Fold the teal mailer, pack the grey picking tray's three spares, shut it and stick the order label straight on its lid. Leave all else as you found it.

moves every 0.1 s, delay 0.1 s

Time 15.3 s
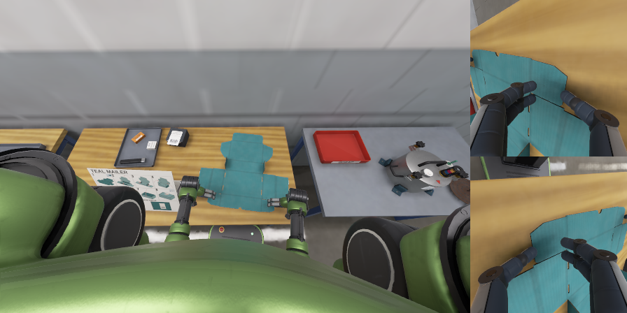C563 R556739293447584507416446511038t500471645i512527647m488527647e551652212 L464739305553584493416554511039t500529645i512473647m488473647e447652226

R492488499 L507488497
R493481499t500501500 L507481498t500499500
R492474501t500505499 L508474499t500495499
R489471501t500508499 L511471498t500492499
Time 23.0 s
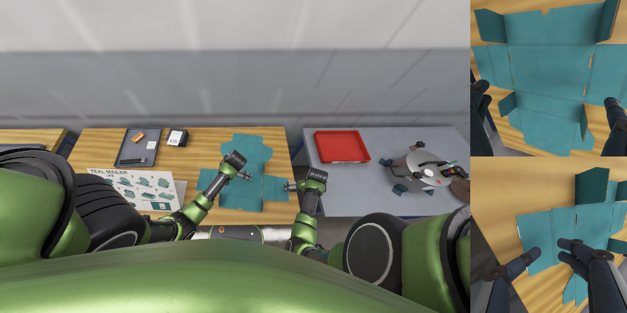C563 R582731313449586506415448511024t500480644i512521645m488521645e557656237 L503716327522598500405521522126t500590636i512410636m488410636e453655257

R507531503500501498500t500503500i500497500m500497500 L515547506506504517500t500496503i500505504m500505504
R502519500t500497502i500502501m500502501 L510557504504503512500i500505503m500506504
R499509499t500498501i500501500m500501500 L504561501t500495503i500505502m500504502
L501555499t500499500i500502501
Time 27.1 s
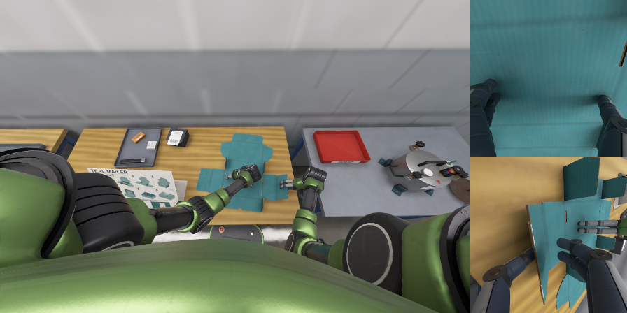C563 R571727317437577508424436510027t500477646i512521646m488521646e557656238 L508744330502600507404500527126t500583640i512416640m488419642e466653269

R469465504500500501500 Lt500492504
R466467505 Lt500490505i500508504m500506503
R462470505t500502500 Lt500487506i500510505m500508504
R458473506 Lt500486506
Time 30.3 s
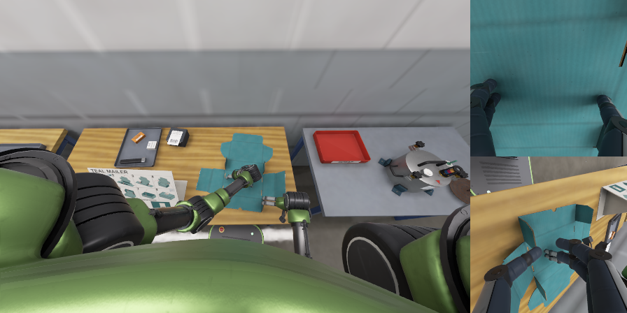C562 R543713290446580528419442510019t500483644i512518646m488518646e557644192 L508744330502600507404500527126t500583640i512417640m488419642e466653269

R493529496517513490500i500500501m500500501
R494535498517512491500t500502499i500498499m500498499 Lt500487506i500510505m500508504
R496540499513509494500t500499500i500501500m500501500 Lt500488505i500509504m500507503
R498539500t500500501i500500501m500500501 Lt500489505i500508504m500506503
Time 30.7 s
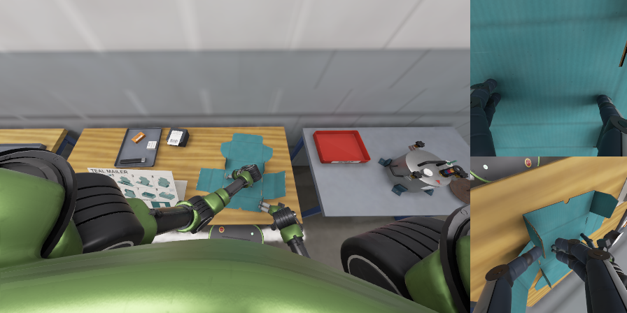C562 R541724288460578548415449511019t500482645i512518646m488518646e576640189 L508744330502600507404500527126t500583640i512417641m488419642e466653269

R499528501t500499501i500500501m500500501 Lt500490504m500505502
R499515501 Lt500491504i500507503
R499505501500500499500
Rt500505500i500495500m500495500 Lt500489505i500508504m500506503
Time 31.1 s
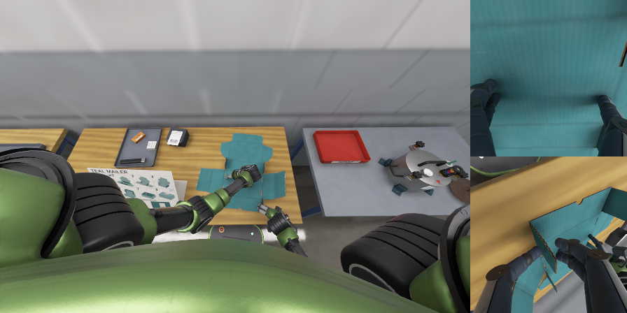C562 R541731288462577551415449511020t500481646i512518647m488518647e578641192 L508744330503600507404501527126t500584640i512416640m488419642e466653269

Ri500494500m500494500 Lt500486506i500510505m500509504
Rt500505500i500494500m500494500 Lt500485506i500512505m500510504
Rt500506500i500494500m500494500
Rt500505500i500494500m500494500 Li500511505m500509504
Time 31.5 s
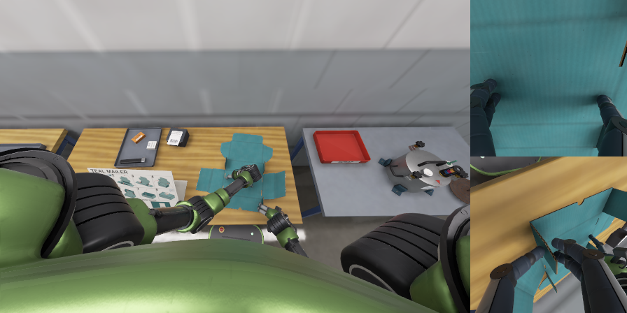C562 R541731288462577551414450511008t500487646i512512647m488512647e578641192 L508744330503600507404501527126t500583640i512417640m488419642e466653269

Rt500506500i500494500m500494500 Lm500510504
Rt500500499i500494499m500499499 Lt500483507i500513506m500511505
Rt500505497i500497498m500495497
Rt500509496i500496497m500492496
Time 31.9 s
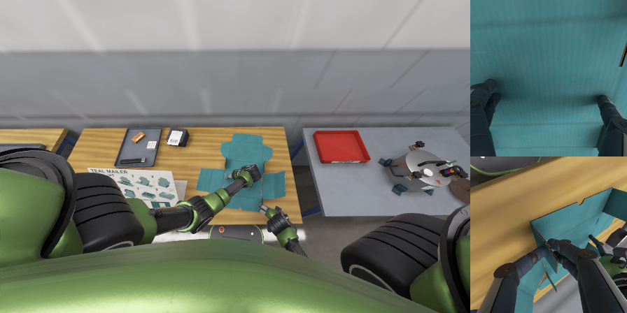C562 R541731288462577551414450511003t500488646i512505646m488510647e578641192 L508744330503600507404501527126t500583640i512417641m488419642e466653269

Rt500512495i500495497m500490496 Lm500511504
Lt500485507i500512505m500510504
hold
Li500511505m500509504
Lt500486506i500510505
Lt500488505i500509504m500507503
Lt500490505i500508504m500506503
Lt500491504i500507503m500505502
hold
Lt500492504i500506503m500504502
Lt500491504
Lt500489505i500508504m500506503
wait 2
R501493511496498501500
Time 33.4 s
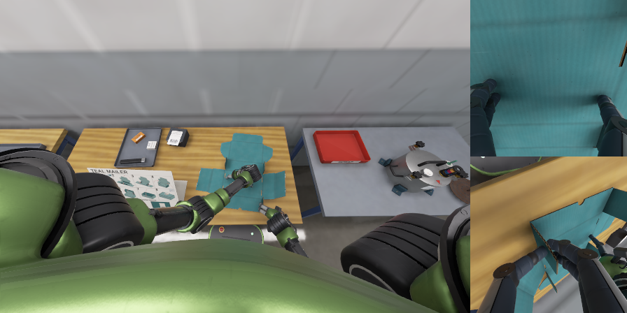C562 R541731288462577551414450511001t500490645i512505645m488510647e578641192 L508744330503600507404501527126t500583640i512416640m488419642e466653269

R502487522492496501500
R504484533489494502500
R504486538488493502500
R505491542488493502500
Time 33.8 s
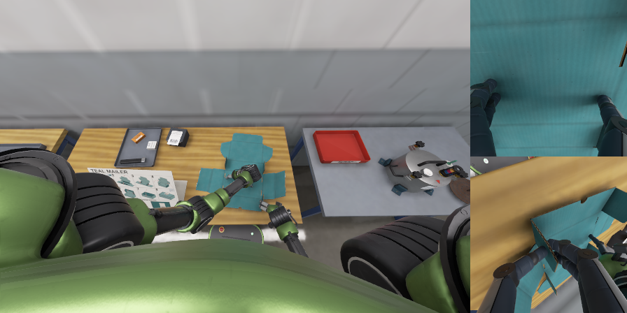C562 R542728294459581542414450512000t500491644i512505645m488510647e566645196 L508744331503600507404501527126t500583640i512417641m488419642e466653270

R505496544488493502500t500508497i500494497m500490495 L498509498499500501500
R505503544488493502500
R504509542488493502500
R504516539488493502500
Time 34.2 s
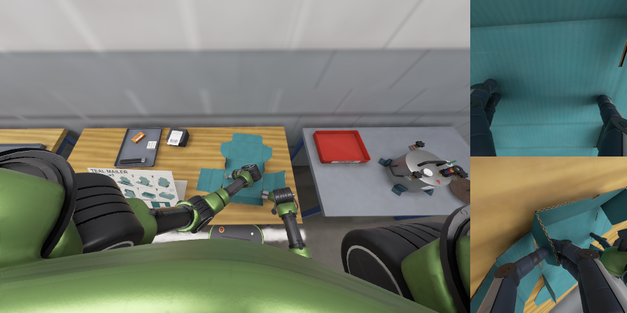C562 R543727307454585527414450512000t500493643i512507646m488510647e559652213 L508744331503600507404501527126t500583640i512416641m488419642e466652269

R504518533490493501500t500505499i500491497m500489495
R501507513497498500500
R498492491505503499500
R495484472511507499500
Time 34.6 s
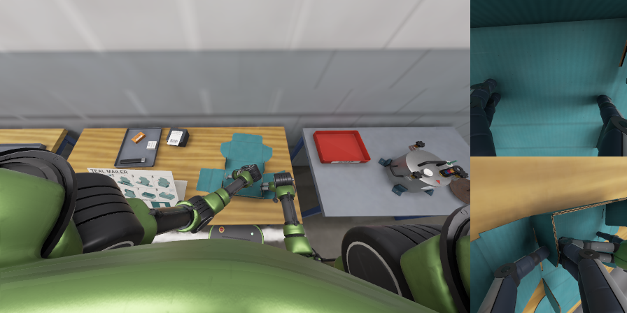C563 R544731314452586516414450512000t500493644i512507646m488509647e558654221 L508744330502600507404501527126t500583640i512416640m488419642e466653268

R495484464514507498500t500504498i500493496m500492496 L498509498
R496489471510505499500t500502499i500498499m500497499
R497495484506503500500t500500499i500502500m500501500
Rt500499499i500504500m500502500
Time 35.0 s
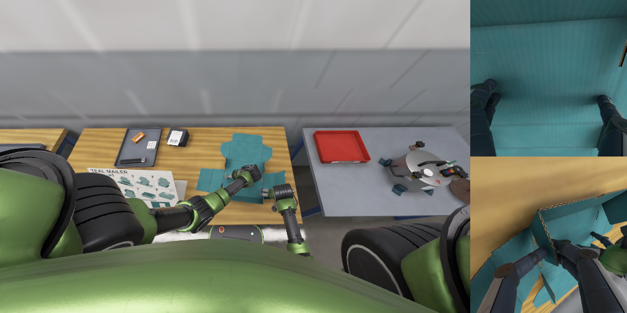C562 R543726305455584531414450511001t500490645i512506646m488510647e561650206 L508744331502600507404500527126t500583640i512416641m488419642e466652269

Rt500499499i500505500m500503500
R500500501t500497500i500505500m500504500
Rt500489501i500511500m500511499
R500500500m500508499
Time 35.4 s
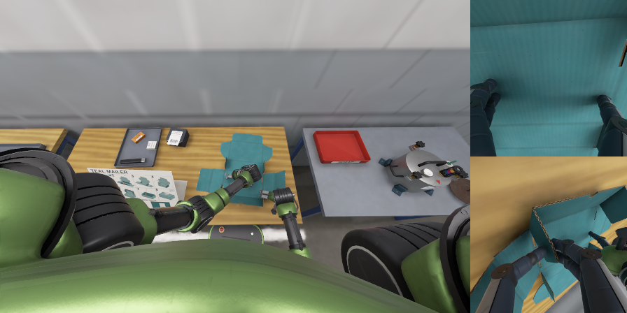C563 R543726304455583532414450511008t500488644i512512646m488514647e561650205 L508744330502600507404501527126t500583640i512416641m488419642e466652269

Rt500493501
hold
hold
hold
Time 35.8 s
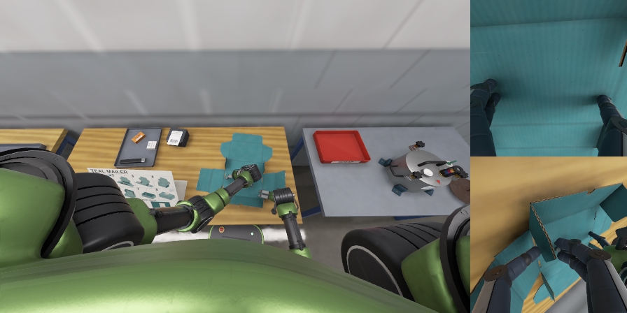C562 R543726304455583532414450511025t500479645i512520646m488521646e561650205 L508744330502600507404501527126t500583640i512416641m488419642e466652269

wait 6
R501480505
R502462512
R503457528
R505466545
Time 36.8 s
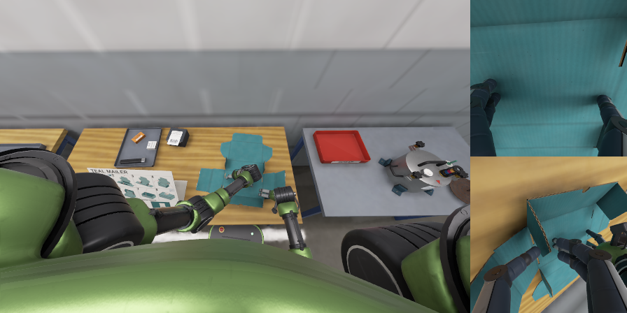C562 R543719306455583532414450511025t500479645i512520646m488521646e560650206 L508744330502600507404501527126t500583640i512416641m488419642e466652269

R507479558499500500500
R508490564498499500500
R508498566496498500500m500499500
R509504567495497500500m500501500
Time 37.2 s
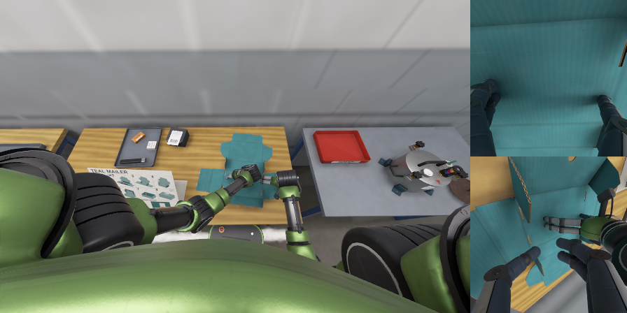C563 R545712324455584531414450511025t500479645i512520646m488521646e558655226 L508744330502600507404501527126t500583640i512416641m488419642e466652269

R509511566493496501500t500503499i500498500m500498500
R509518564491495501500t500502500m500497500
R507528556491495501500t500503500m500498500
R506536546492496501500t500500501m500498500
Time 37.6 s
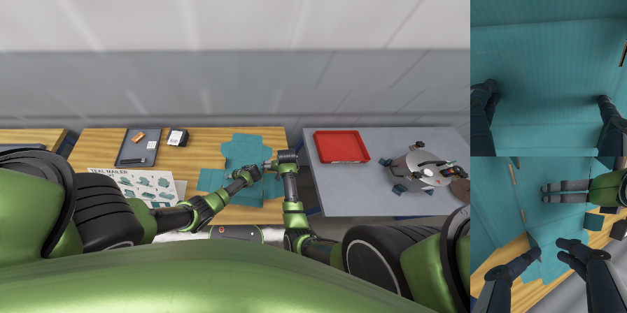C563 R548716345453585521414450512021t500481645i512519646m488519646e558655253 L508744330502600507404500527126t500583640i512416641m488419642e466652269

R504540529495497500500t500503499i500497499m500498499
R502538514t500499500i500499500m500499500
R500527504
R500515500t500499501i500501501
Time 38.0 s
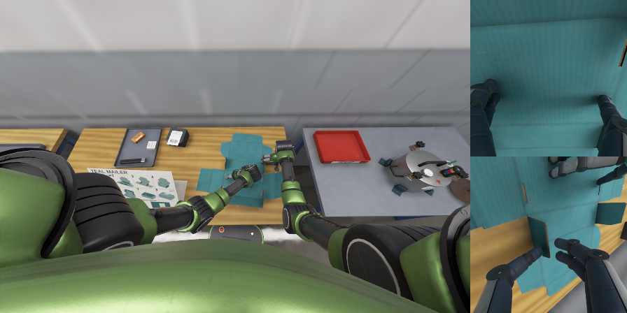C563 R550729355451586514414450512018t500482645i512517646m488518646e558652265 L508744330502600507404501527126t500583640i512416640m488419642e466652268

hold
Rt500504500i500497500m500497500
Rt500506500i500495500m500496500
Ri500495500m500496500
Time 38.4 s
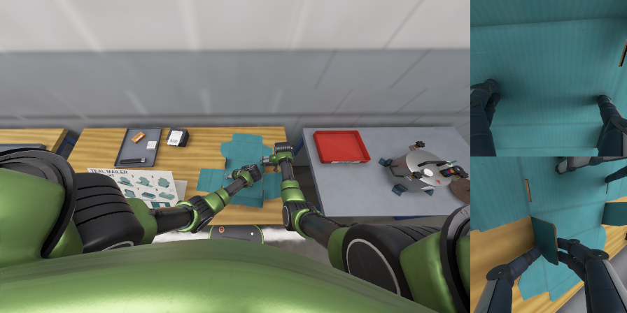C563 R550731355452586515414450511017t500483646i512517647m488517646e558651266 L508744330502600507404500527126t500583640i512416641m488419642e466652269

Rt500505500i500495500m500496500
Rt500505500i500495500m500496500
Rt500505500i500495500m500496500
Rt500506500i500495500m500496500
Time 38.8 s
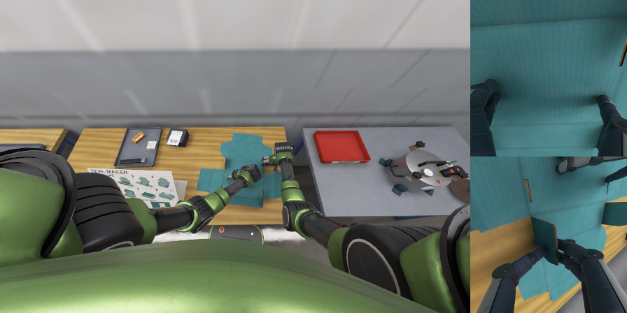C563 R550731355452586515414450511005t500489646i512511647m488512646e558652266 L508744330502600507404500527126t500583640i512416641m488419642e466652269

Rt500501500i500495500m500495500
Rt500503498i500498499m500498499
Rt500507496i500495497m500495497
Rt500512494i500493496m500494496
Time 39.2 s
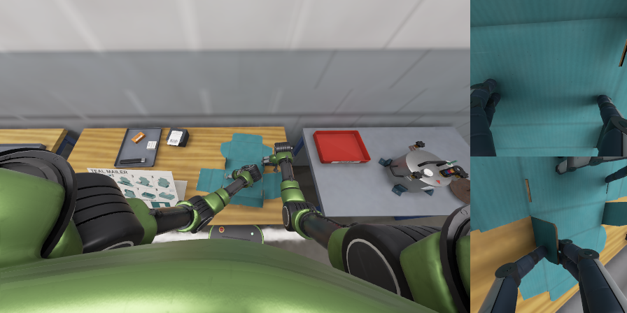C563 R550731355452586515414450511002t500490646i512509647m488510647e558652266 L508744330502600507404500527126t500583640i512416641m488419642e466652269

Rm500493497
Ri500493497
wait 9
R499498500
hold
hold
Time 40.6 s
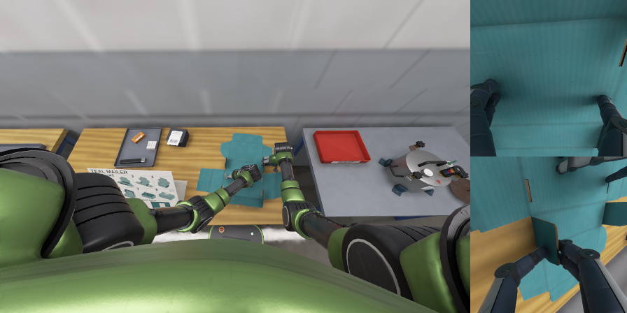C563 R550731355452586515414450512000t500491645i512508646m488510646e558652266 L508744330502600507404501527126t500583640i512416641m488419642e466652268

R500499500
hold
hold
R498492489504503500500
R497486478508505499500
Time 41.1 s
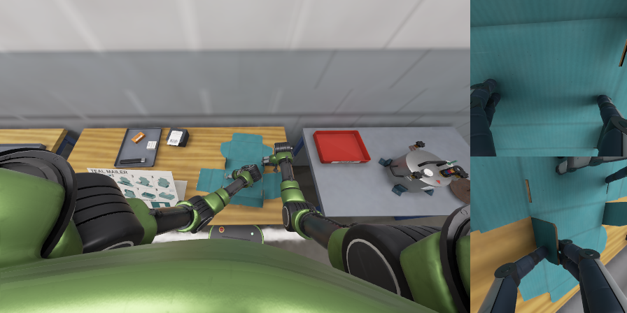C563 R550731355452586515414450511000t500491645i512508646m488510646e558652264 L508744330502600507404500527126t500583640i512416640m488419642e466652268

R495484468511506499500
R495487463512507499500
R494493460512507499500
R494499458512507499500
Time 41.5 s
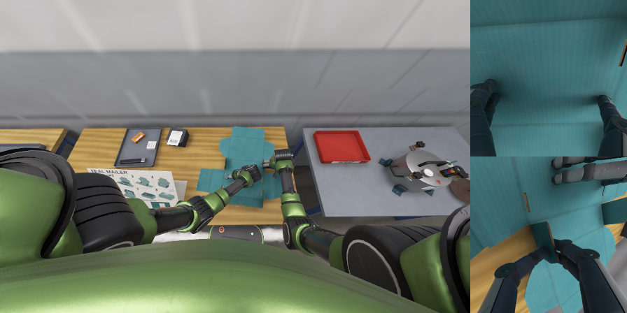C563 R548727346455584529414450512000t500492645i512508646m488510646e557656244 L508744330502600507404500527126t500583640i512416640m488419642e466652268

R494505458511507499500t500509497i500493497m500491497
R495512459511507499500
R495518462511507499500
R495522465511507499500m500489495
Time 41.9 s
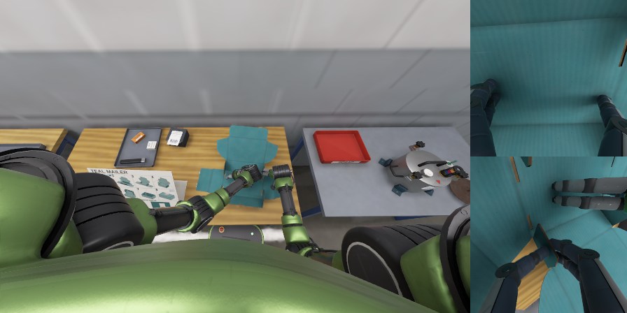C563 R547728334459580544414450512000t500493645i512508646m488512647e558655226 L508744330502600507404500527126t500583640i512416640m488419642e466652269

R497518475508505499500
R498512485
hold
hold
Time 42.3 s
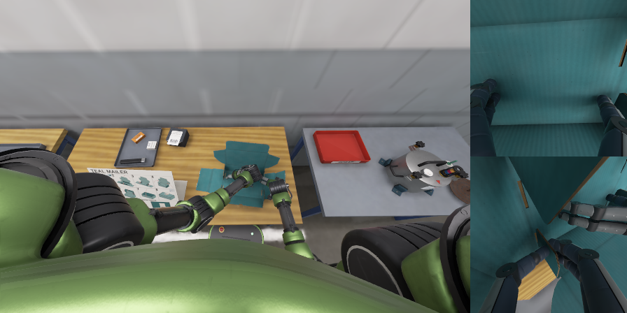C563 R546732328463576554414450511000t500493645i512507646m488512647e559654219 L508744330502600507404500527126t500583640i512416640m488419642e466652269

hold
L498495498t500488505i500510504m500508503
L498480498t500479508i500516507m500515506
L498466499t500476508i500518507m500517506
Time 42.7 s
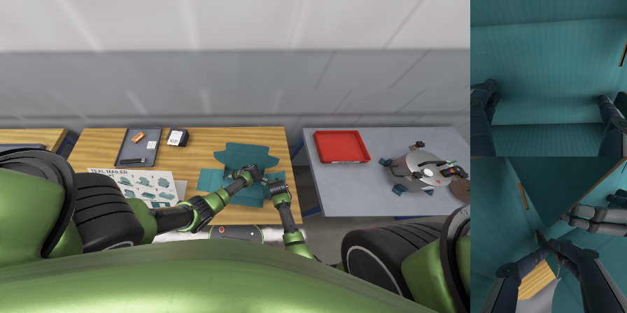C563 R546732327463576554414450511000t500493645i512507646m488512647e559654218 L508743330502600507404500527126t500579642i512420642m488422643e465653267

L499458499t500474507i500523508m500522507
L498462499t500508499i500498501m500497500
L497470498t500512497i500495499m500494498
L496477499i500492497
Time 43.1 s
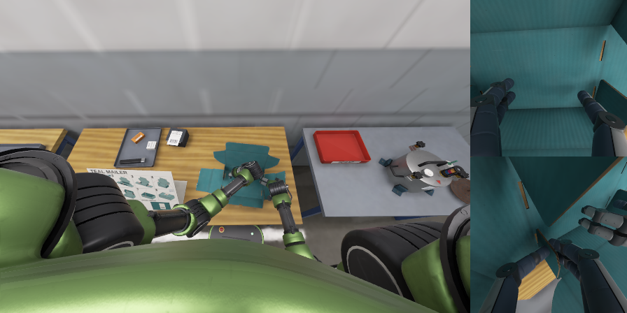C563 R546732327463576554414450511000t500493645i512507646m488512647e559654217 L508731329502600507404500527111t500563649i512435649m488436649e462654264

L496480500t500501497i500500498m500500498
L495482499t500499500i500500499m500501500
Rt500506497m500488494 L495483498500500501500t500491503i500506502m500507502
L494485497t500498500i500502500m500501500
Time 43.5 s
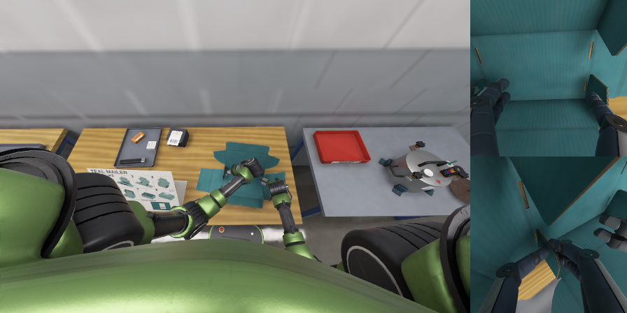C563 R545732327463576554414450511000t500493645i512508646m488512647e559654217 L506724329502600506404500527120t500569646i512432647m488432647e460654263

L494486497501501502500t500493501i500506501m500506501
L493488496501501503500t500502498i500500499m500500499
L492490495501501503500t500499499i500502499m500502499
L491491494501501504500t500499499i500502499m500502499
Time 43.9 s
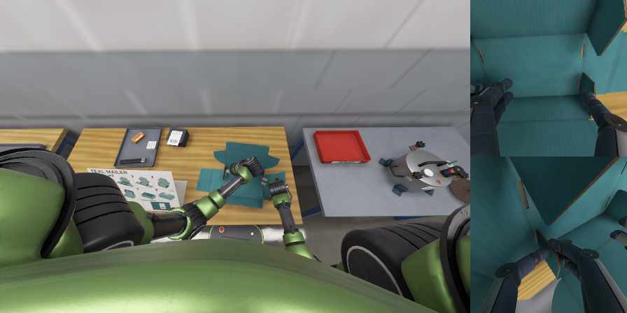C563 R546732327463576554414450511000t500493644i512507646m488512646e559654217 L504720329499600507404498528111t500564646i512436647m488437647e459655261

L491492495501501504500t500497499i500503499m500503499
L491493494501501504500t500496500i500504500m500504500
L491494494501501504500t500496500i500505500m500505500
L490494493501501504500t500495500i500505500m500505500
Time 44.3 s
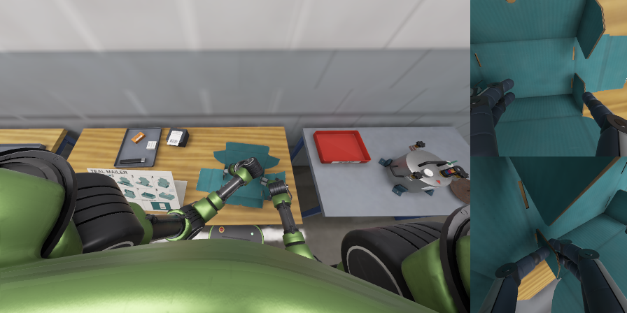C563 R546732327463576554414450511000t500493644i512507646m488512646e559654217 L501717327495600508404493529104t500561646i512440647m488440647e457655259

L490495493501501505500i500505500m500505500
L490495493501501505500t500496500i500505500m500505500
L490495493501501505500t500495500i500505500m500505500
L489496493502501505500i500505500m500505500
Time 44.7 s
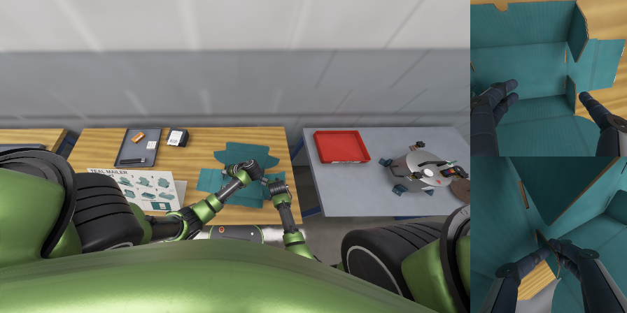C563 R546732327463576554414450511000t500493644i512507646m488512646e559654217 L498715325490599509405488530093t500556646i512446647m488446647e455655258

L489496492502501505500t500495500i500505500m500505500
L489496492502502505500t500495500i500505500m500505500
L489496492502502504500t500495500i500505500m500505500
L489497492502503504500t500495500i500505500m500505500
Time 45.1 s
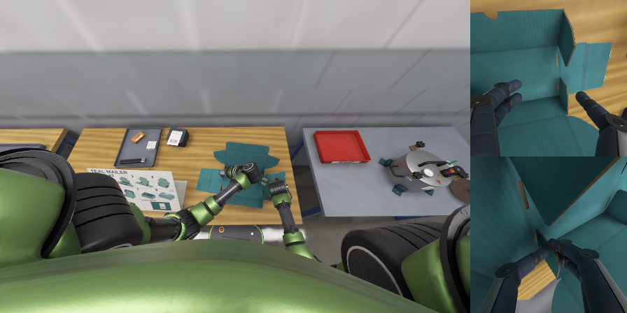C563 R546732327463576554414450511000t500493644i512507646m488512646e559654217 L494714323485598512407482531081t500550646i512452647m488452647e453656255

L489498492502503504500t500495500i500505500m500505500
L489497493502503504500t500495500i500505500m500505500
L489497493502503505500t500495500i500505500m500505500
Rt500505498i500493496m500487495 L489498492502503505500t500495500i500505500m500505500
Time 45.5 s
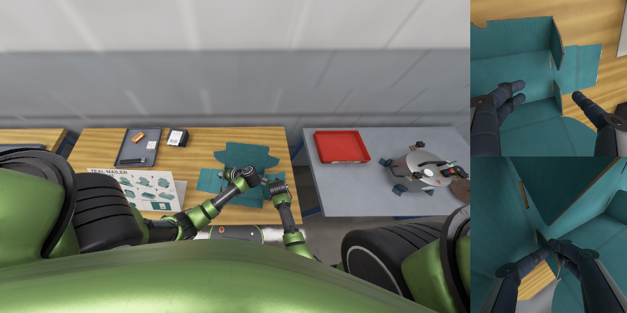C563 R546732327463576554414450511000t500493644i512507646m488512646e559654217 L491713321481597515409477534070t500544646i512457647m488458646e450656253

L489498492502503505500t500495500i500505500m500505500
L489498492502503504500t500495500i500505500m500505500
L489498492502503504500t500495500i500505500m500505500
L489498492502503504500t500495500i500505500m500505500
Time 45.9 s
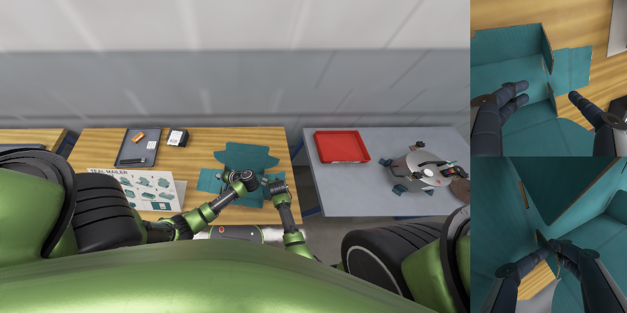C563 R546732327463576554414450511000t500493644i512507646m488512646e559654217 L487712319476595518411471536059t500538646i512463647m488463647e447656250

L489498492503503504500t500495500i500505500m500505500
L489498492503503505500t500495500i500505500m500505500
L489498492502503505500t500495500i500505500m500505500
L489498493502503505500t500495500i500505500m500505500
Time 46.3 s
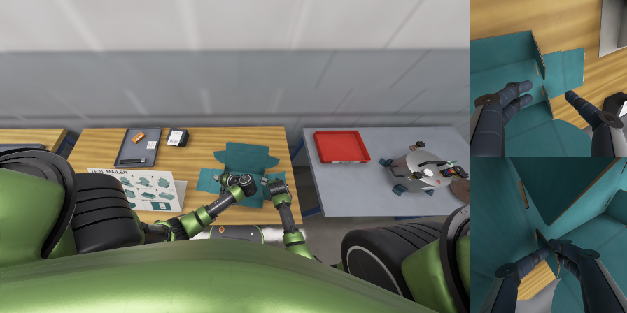C563 R546732327463576554414450511000t500493644i512507646m488511646e559654218 L483712316472594521414465538047t500533646i512468647m488469647e444656248

L489498492502503504500t500495500i500505500m500505500
L490498493502504504500t500495500i500505500m500505500
L490499492502504504500t500494500i500505500m500505500
L489500492502503505500t500494500i500505500m500505500
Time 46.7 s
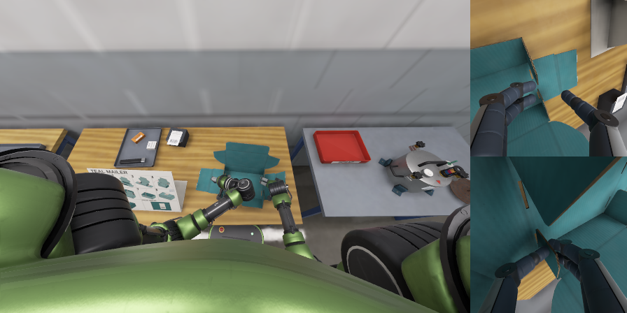C563 R546732327463576554414450511000t500493644i512507646m488511646e559654218 L480711314468592525418461541036t500527646i512474647m488474647e440655246

L489501492502503505500t500495500i500505500m500505500
L490505493501502505500t500495500i500505500m500505500
L490508495501501505500t500497499i500502499m500502499
L494508496t500492497i500506498m500506498
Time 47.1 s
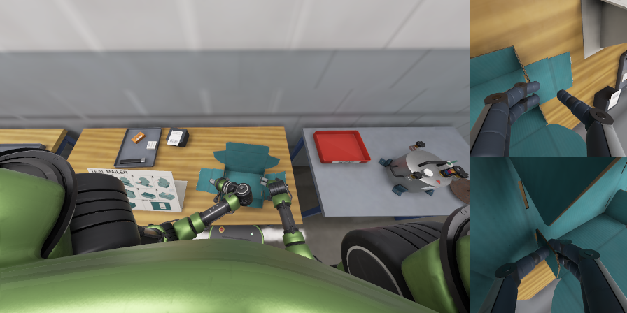C563 R546732327463576554414450511000t500493644i512507646m488511646e560654218 L476712312464589527421455543024t500520646i512479647m488480647e438655245

Lt500499500i500502500m500502500
Lt500497499i500502500m500502500
Lt500494498i500504499m500504499
Lt500502501i500500501m500499501
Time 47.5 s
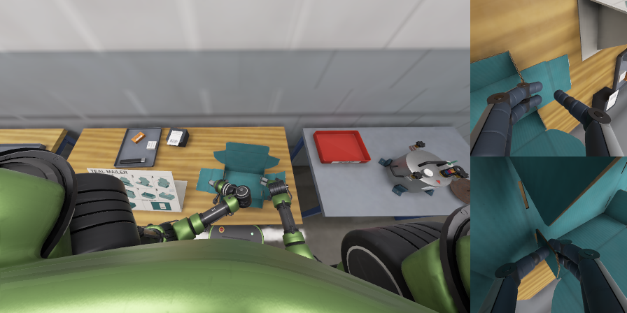C563 R546732327463576554414450511000t500493644i512507646m488511646e560654218 L475714311462588528422453542017t500517644i512482646m488483646e438655245

hold
L500502498
L500507496
L500513495500499499500
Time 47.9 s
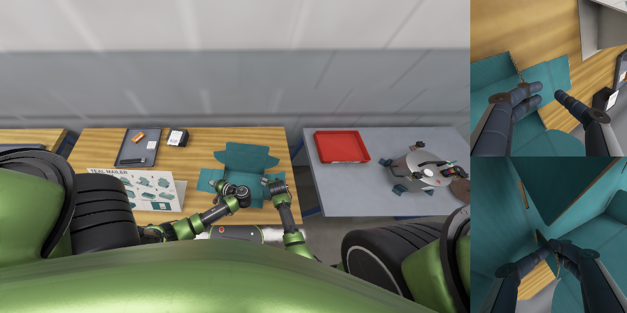C563 R546732327463576554414450511000t500493644i512507646m488511646e560654218 L475714311462588528422453542019t500518645i512482647m488482647e437655245

L500516497499498500500
Rt500506498i500493497m500486494 L500513504499496501500
L501507513499495502500
L503502520499494503500i500499500
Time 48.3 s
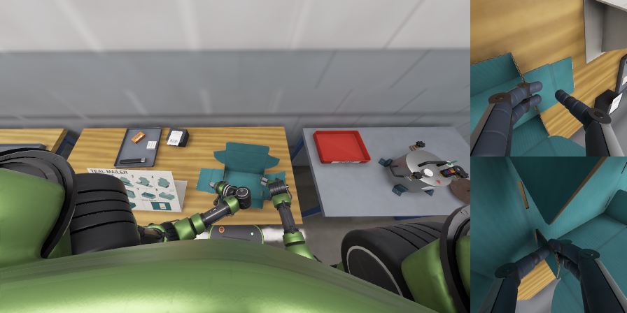C563 R546732327463576554414450511000t500492644i512507646m488511646e560654218 L475718311461588526421453540018t500519645i512484646m488483646e440655247

L503502525499494504500
L503504527499494504500i500495501
L503506527i500494502
L502508526i500493502
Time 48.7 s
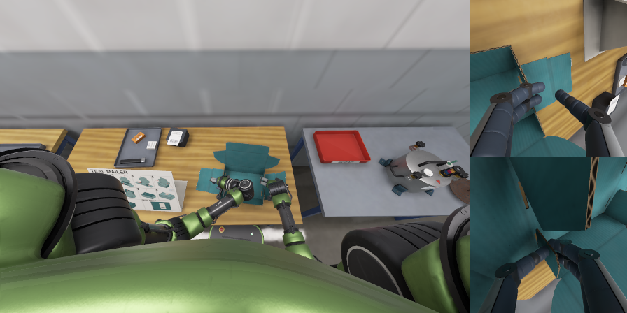C563 R546732327463576554414450511000t500492645i512507646m488511646e559654218 L476719319456587522421451536018t500519645i512486645m488482647e449656252

L502510525
L502513524i500492502
L502515523
L502514519i500492503
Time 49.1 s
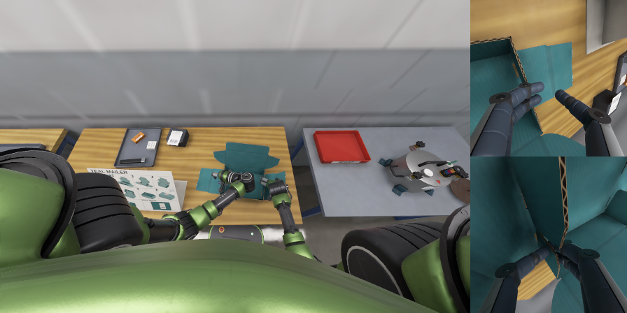C563 R546732327463576554414450511000t500492645i512507646m488511646e559654218 L477722328455587521420451535019t500519645i512484646m488482647e455655257

hold
Li500492502
L499503501
hold
